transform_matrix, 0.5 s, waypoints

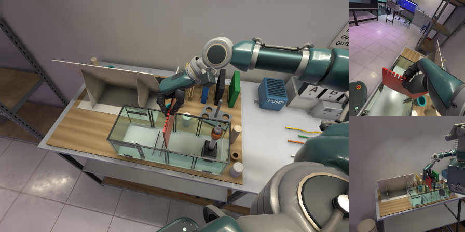R 411 -179 275, -18 20 -96, 62 78 5, 0, tips 15 39 124, 23 54 126, 7 54 126, -10 42 56, -22 42 51. Base. Head -28 54. Camera 117 -40 706, 51 -27 -81, -47 -88 0
matrix: -0.762 0.622 -0.181 0.411 0.590 0.782 0.204 -0.179 0.269 0.049 -0.962 0.275; gripper: 0.000; thumb: 0.015 0.039 0.124; index: 0.023 0.054 0.126; middle: 0.007 0.054 0.126; ring: -0.010 0.042 0.056; little: -0.022 0.042 0.051
base: 0.000 0.000 0.000
head: -0.490 0.949

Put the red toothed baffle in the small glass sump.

matrix: -0.762 0.622 -0.182 0.409 0.590 0.782 0.203 -0.177 0.269 0.048 -0.962 0.264; thumb: 0.015 0.053 0.119; index: 0.022 0.047 0.123; middle: 0.006 0.046 0.122; ring: -0.011 0.042 0.057
